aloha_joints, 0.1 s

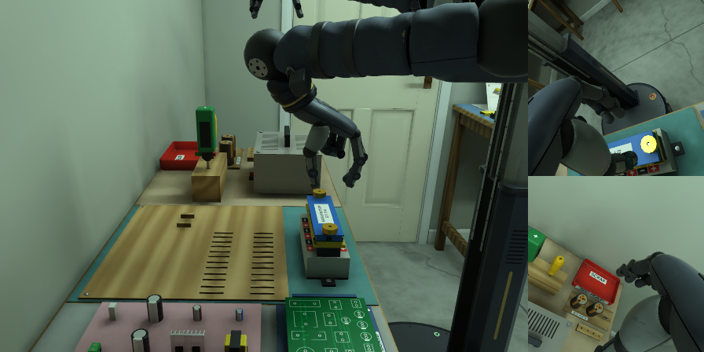R joints 100 47 -71 121 -106 98 -110, 485 -155 437, 0 0 -100, 100 0 0, 96, tips 15 -12 123, 21 106 124, 4 106 125, -13 107 122, -28 104 102. L joints 60 67 -71 99 105 -109 -131, 372 370 182, 0 0 -100, 96 27 0, 42, tips 17 -18 125, 24 -74 126, 6 -76 125, -10 -41 61, -22 -40 54. Torso joints 838. Base. Camera 443 1026 430, 6 -93 -35, -100 -6 1
[1.055, 1.168, -1.234, 1.721, 1.830, -1.908, -2.279, 0.44, 0.017, -0.018, 0.125, 0.024, -0.074, 0.126, 0.006, -0.076, 0.125, -0.010, -0.041, 0.061, -0.022, -0.040, 0.054, 1.743, 0.822, -1.246, 2.119, -1.859, 1.706, -1.916, 1.00, 0.015, -0.012, 0.123, 0.021, 0.106, 0.124, 0.004, 0.106, 0.125, -0.013, 0.107, 0.122, -0.028, 0.104, 0.102, 0.838, 0.000, 0.000, 0.000]

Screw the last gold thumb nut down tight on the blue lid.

[1.108, 1.181, -1.222, 1.743, 1.877, -1.960, -2.244, 0.58, 0.016, -0.011, 0.125, 0.024, -0.082, 0.126, 0.006, -0.082, 0.125, -0.010, -0.041, 0.063, -0.022, -0.040, 0.056, 1.743, 0.822, -1.246, 2.118, -1.858, 1.706, -1.917, 1.00, 0.015, -0.012, 0.123, 0.021, 0.106, 0.124, 0.004, 0.106, 0.125, -0.013, 0.107, 0.122, -0.028, 0.104, 0.102, 0.838, 0.000, 0.000, 0.001]
